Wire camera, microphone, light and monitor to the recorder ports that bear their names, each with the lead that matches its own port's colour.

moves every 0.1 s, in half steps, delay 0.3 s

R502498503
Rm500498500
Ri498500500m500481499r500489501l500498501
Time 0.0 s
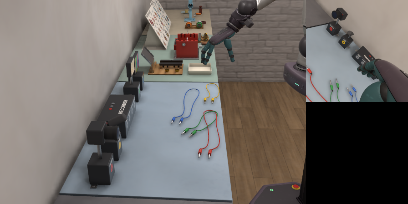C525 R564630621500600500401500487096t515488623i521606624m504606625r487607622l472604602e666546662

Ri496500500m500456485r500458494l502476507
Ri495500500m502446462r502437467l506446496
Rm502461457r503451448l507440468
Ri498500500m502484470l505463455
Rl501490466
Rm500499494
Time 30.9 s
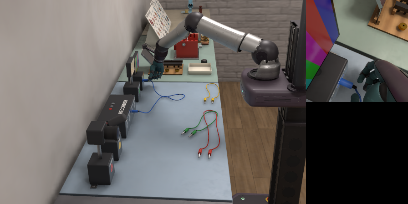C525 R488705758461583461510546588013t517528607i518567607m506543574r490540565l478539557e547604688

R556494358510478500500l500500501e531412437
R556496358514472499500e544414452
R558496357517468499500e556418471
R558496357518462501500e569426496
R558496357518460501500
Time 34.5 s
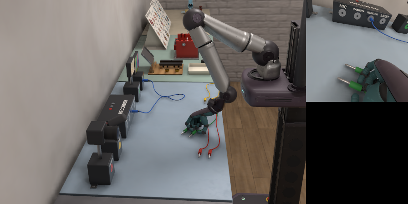C525 R540718622481594472418500558012t518528606i518566607m506543574r490540566l479539560e541594649

R500502503t500505501i501496501
R498500504
R497502505i500495500
Ri500495500
R500502503i500495500
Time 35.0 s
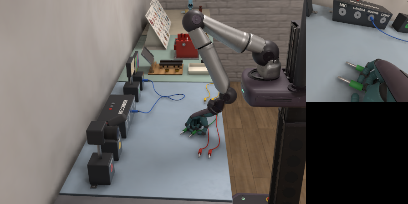C525 R540718622481594472418500558011t518529606i518565608m506543574r490540566l479539560e541595649

R500498503t499498500i500495500
R501486502t499501499i500498499
R500468503t500508496i501493496m500500498r500500497l500500498
R491436515498506501500t502515492i503489492m500500497l501500497
R472414532498514501500t501509496i501492496m500500497r500500497
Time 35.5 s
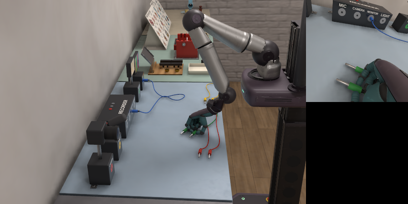C525 R539718622480594472418500558004t518532607i518558608m506543574r490540566l479539560e541595649

R447420562495530497500t501505498i499495497m500500497r500500497l501501497e590384559
R424440584490546490500m500500497r500500497e589402564
R411464597482558484500m500500497r500500497l500500498e576432560
R408478596478562482500m500500497r500500497l500500498e557454546
R409488595473564483500t501506496i502493496m500500497l500500498e537476540
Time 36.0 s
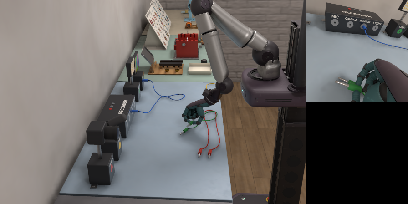C525 R535706627479594473423501564002t518534606i519557607m506543570r490540562l479539556e552578655

R409492595472564487500t501508495i502492495m500500497r500501497l500501498
R409496595470564491500t500507496i501493496l500501498
R411498597468564492500t501508496i501492496m500501498
R408500599468562495500t501509495i501490495r500501499l500501499
R405504599470558498500t501511494i502489494m500501499
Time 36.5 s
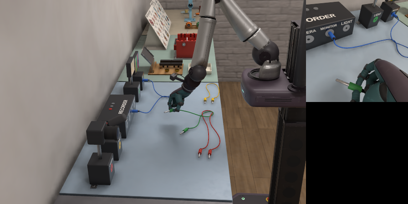C525 R514701647477592468461521590001t519534605i519558607m506543565r490540558l479540553e564568666

R409514591477546500500t502513493i503487493m500501499r500502499
R417524576484530500500
R439530551492516499500t502516492i503485492
R462530526
R482522509t501514493i503486493
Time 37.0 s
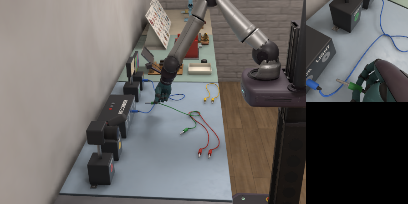C525 R493702668464585461503543590002t518535605i519557607m506545563r490542556l478542551e562575680

R493510501501500502500t501510495i502490495
Rt500507497i501493497r499501499
Rt501507497
hold
hold
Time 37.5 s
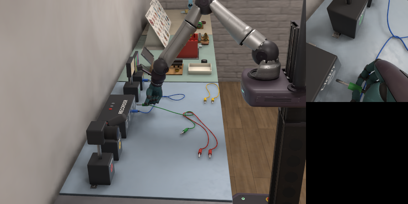C525 R483707675462583460510546588002t518534606i519557608m506545562r490543556l478542551e557584685

R500500503
R498502504
R494502505
R491500505
R487498503
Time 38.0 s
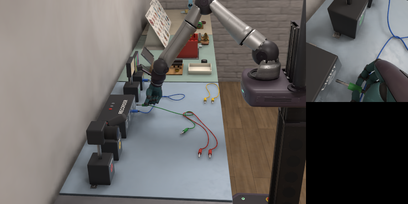C525 R483707675461583461509546588002t518534606i518557608m506545562r490544555l478542551e557584685

R486498501
R482498499
R482498499
R479498499
R480498501
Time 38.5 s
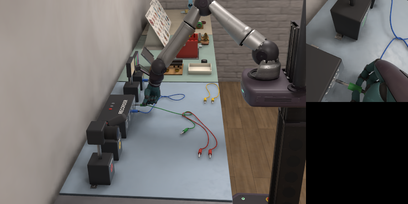C525 R481708676461583461509546588002t518534606i518557608m506545562r490544555l478542551e556586686

R486498501t501508496i502492495
Rt502510495i502490494
R497498500t502512494i502489493
Rt502513493i502488493
Rt502515492i503486492
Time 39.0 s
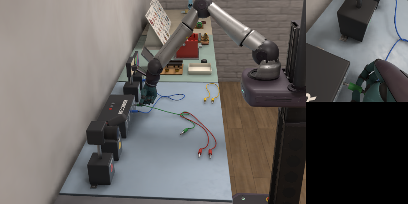C525 R477708676461583461510546588002t518534606i518557608m506545562r490544555l478542551e555588686

Rt501512494i501489494
R500496500t500504498i498495497
R504498499t501498500i500501499
R507498499t501497501i500502500
R510500500t500497500
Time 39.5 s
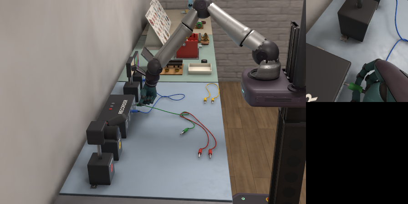C525 R476708676461583461510546588002t517535606i519557608m506545562r490544555l478542551e555588686

R516498498t500499500
R523498497
R525496496
R522498495t500501500i500500499
R515498496i500501500m500500501r500500501
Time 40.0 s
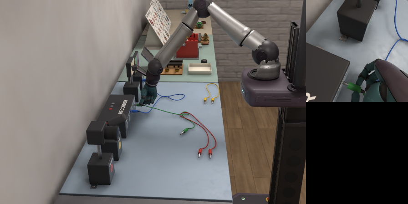C525 R477708676461583461509546588006t518531606i518559608m506545562r490544555l478542551e555588686

Ri500502500m500499505l500499501
Rm500499506r500498506l501498505
Rm500500506r500497507l500499504
Rm500500506r500499504l500500504
Rt500505500i500495500m500499506r500499505l501499505
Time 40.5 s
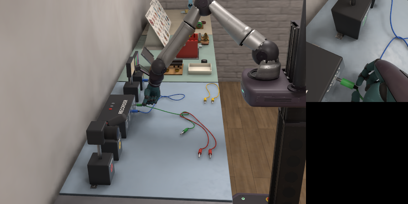C525 R481707675461583461509546588005t518532606i518560608m506545564r490543556l478542551e556585686

R501498502
Ri500495500m500500502
Ri500499500
R498500501
Rt500503500
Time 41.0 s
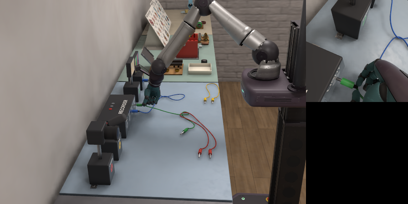C525 R481707675461583461509546588000t518535606i518558608m506543574r490540565l479539559e557585686

R497500500
R498498501t500504500
R497498500t500504499i500500499
R494498502t501504499
R490498503t502503498i501496498m500500499
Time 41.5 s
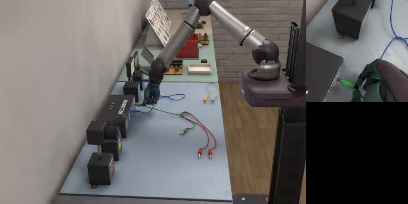C525 R481707675461583461509546588000t517537607i518558608m506543574r490540566l479539560e556586686

R484498502t502508495i502490496m500500497r500500498l500500498
R477496503t503514491i503485492r500500497
R467494503t503515490i503485491m500500497r500500497l501500497
R463494501m500500497r500500497
R465494505m500500497r500500497l501501497
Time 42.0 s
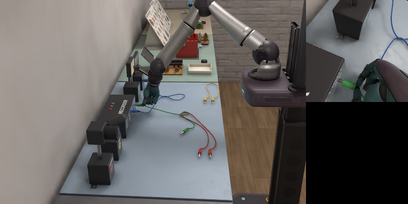C525 R480707675462584461510546588000t516538606i519557608m506544573r490540565l479539559e556587686

R473492504t503513493m500500497r500500497
Rm500500497r500500497l500500498
Rm500500497r500501497l500500498
Rm500500497l500501498
hold
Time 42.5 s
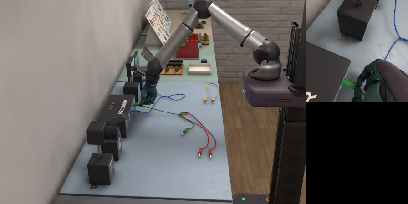C525 R477708675462584461511546588000t517540605i519557608m507544568r490540560l479540554e554589686

Rm500501498r500501498l500501499
R475492504r500501499
R490494503t502507496i502491494m500500501r500500501l500500501
R504496502t501497500i500501498m500500506r500497503l500500503
R508496504t501489503i499508500r500499505l501498506
R511494504t501488503i499509500m500500505r500499504
